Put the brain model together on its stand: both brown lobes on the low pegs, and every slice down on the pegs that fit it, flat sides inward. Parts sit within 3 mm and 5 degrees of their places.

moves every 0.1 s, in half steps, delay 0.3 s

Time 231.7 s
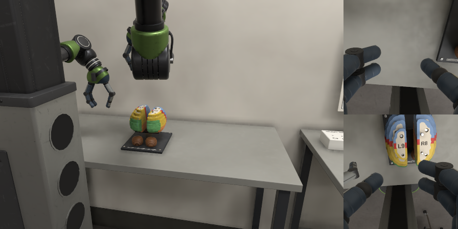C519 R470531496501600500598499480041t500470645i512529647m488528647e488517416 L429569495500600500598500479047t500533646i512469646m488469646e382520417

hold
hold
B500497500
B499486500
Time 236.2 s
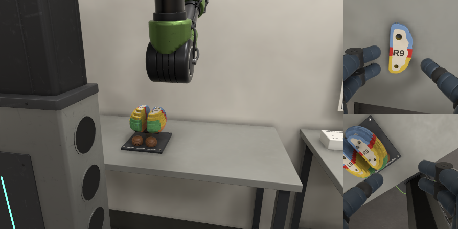C519 R508527478500600500574500433041t500470645i512529647m488528647e502515394 L374599509500600501491501400047t500533646i512469646m488469646e386507448

L496538496
L498540496t500495499i500504500m500504500
L498534496t500494499i500505500
L500524498m500505500
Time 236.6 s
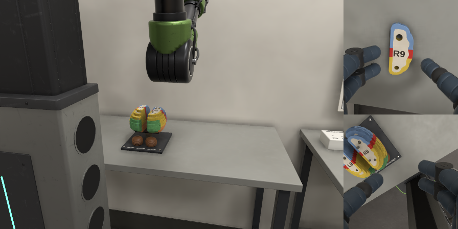C519 R508527478500600500574500433041t500470645i512529647m488528647e502515394 L373600509500600501491501400047t500533646i512469646m488469646e386506449

Lt500495500i500505500m500505500
L500504498i500504500m500505500
Lt500496500i500504500m500504500
Lt500496500i500504500m500504500
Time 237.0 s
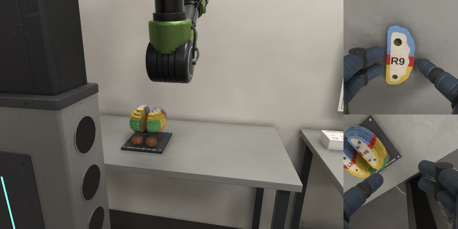C519 R508527478500600500574500433041t500470645i512529647m488528647e502515394 L373607509500600501492501400038t500528645i512473646m488472646e385504453

L500498498t500499500i500501500m500501500
L500494498t500495499i500503499m500504499
L500480498t500490497i500507498m500507498
L508462497504496500500t500487495i500510497m500510497
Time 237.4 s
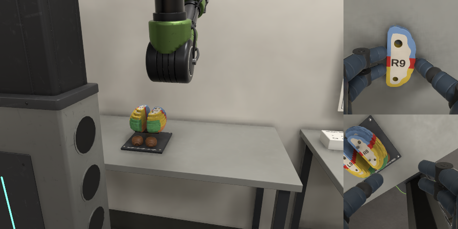C519 R508527478500600500574500433041t500470645i512529647m488528647e502515394 L373607509500600501492501400032t500525645i512476647m488476647e385504454

L545450491514484501500t500488496
L588446481522468500500t500488496i500511497m500511497
L624444474528454496500
L645440469527446490500
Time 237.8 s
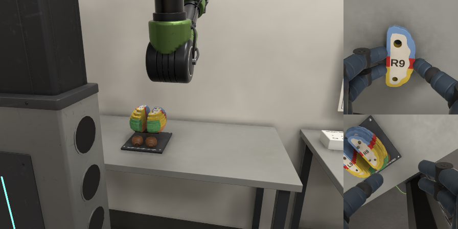C519 R508527478500600500574500433041t500470645i512529647m488528647e502515394 L373604509500600502493502400029t500523645i512476646m488477646e386505451

L653434470521444484500
L653426472514444481500
L651420474504446480500
L648418475496446480500
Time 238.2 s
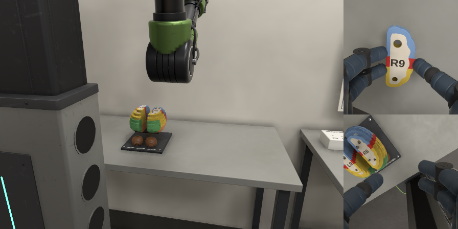C519 R508527477500600500574500433041t500470645i512529647m488528647e502515394 L392595506499599516517516403029t500523645i512477646m488477646e391512433

L650416476487446483500
L650416476481446486500
L652416476477446492500
L652416476474444496500
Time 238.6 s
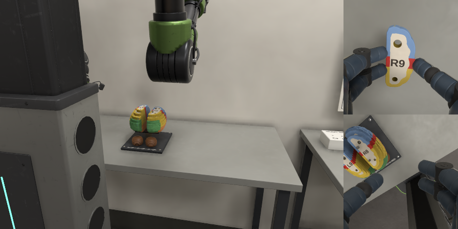C519 R508527478500600500574500433041t500470645i512529647m488528647e502515394 L416583502503598520546516413029t500523645i512477646m488477646e394515422

L654420476476444500500
L656430474480442500500
L662452475486440501500
L667478471492438499500
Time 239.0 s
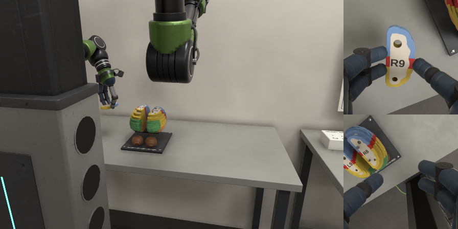C519 R508527478500600500574500433041t500470645i512529647m488528647e502515394 L440570499501600509570505429029t500523645i512477646m488477646e397514424

L669502471494436500500
L661518472498440498500
L624532478498454498500
L581538486500470496500
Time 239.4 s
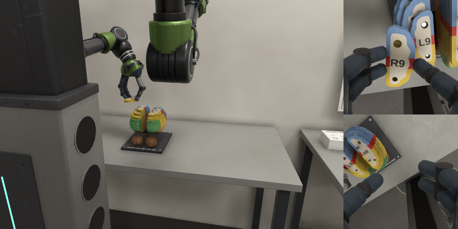C519 R508527478500600500574500433041t500470645i512529647m488528647e502515394 L465563495498600501589502455029t500523645i512477646m488477646e403513429

L539532491
hold
hold
L500502498
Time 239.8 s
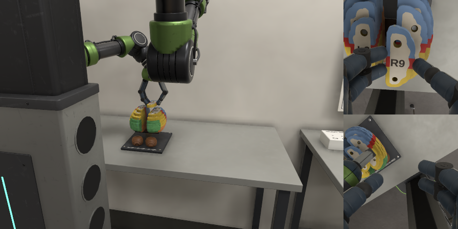C519 R508527478500600500574500433041t500470645i512529647m488528647e502515394 L484568492498600500598502478029t500523645i512477646m488477646e411511431

hold
hold
L500498500502500502500
L502498500502500504500
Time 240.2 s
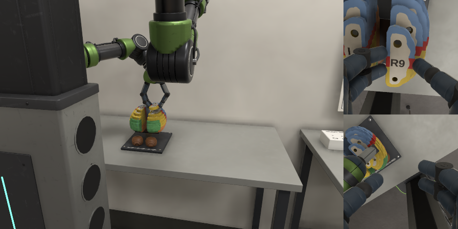C519 R508527478500600500574500433041t500470645i512529647m488528647e502515394 L485569491499600500598501480029t500523645i512477646m488477646e411511430

L502498500
L502498500500502504500t500489497
L500502500
L500506500
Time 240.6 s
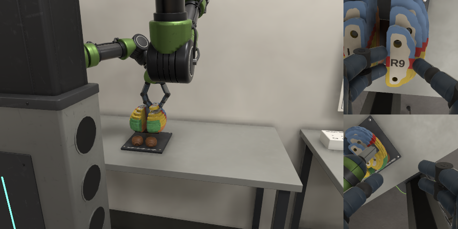C519 R508527478500600500574500433041t500470645i512529647m488528647e502515394 L486569492498600500598502480029t500523645i512477646m488477646e411511431

L498510498
L498512498
L498512498
L496512500
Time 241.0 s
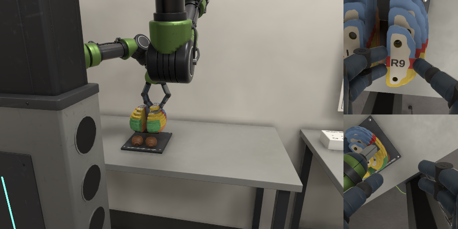C519 R508527478500600500574500433041t500470645i512529647m488528647e502515394 L486570492496600500598504479029t500523645i512477646m488477646e412510432

L496514500
L498498498
hold
hold
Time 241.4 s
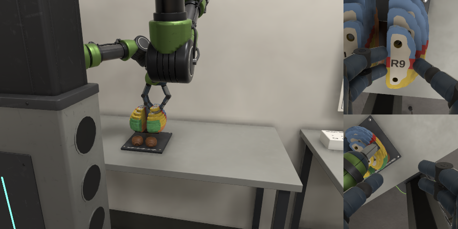C519 R508527477500600500574500433041t500470645i512529647m488528647e502515394 L486571492497600500598503479029t500523645i512477646m488477646e413510432

hold
hold
hold
hold
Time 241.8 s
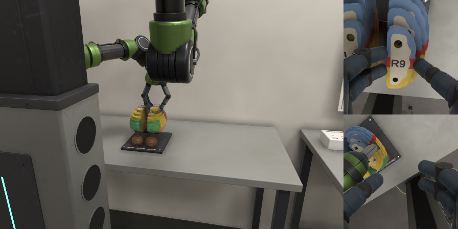C519 R508527478500600500574500433041t500470645i512529647m488528647e502515394 L486571492496600500598504479029t500523645i512477646m488477646e413510432

L496496498500500496500
L494492500498500494500
L494490500498500494500
hold
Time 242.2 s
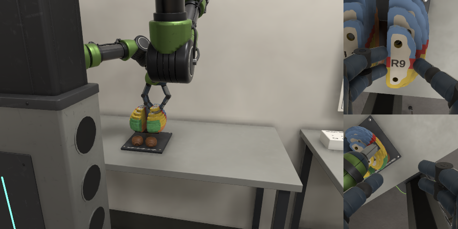C519 R508527478500600500574500433041t500470645i512529647m488528647e502515394 L486571492496600500598504479029t500523645i512477646m488477646e413510432

hold
hold
L498502500
L498506500
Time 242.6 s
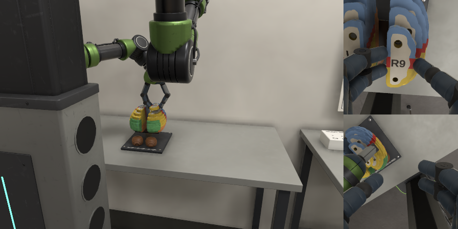C519 R508527478500600500574500433041t500470645i512529647m488528647e502515394 L485570492499600499598501479029t500523645i512477646m488477646e411511431

L498510500
L498510498
L496512498
L496512498
hold
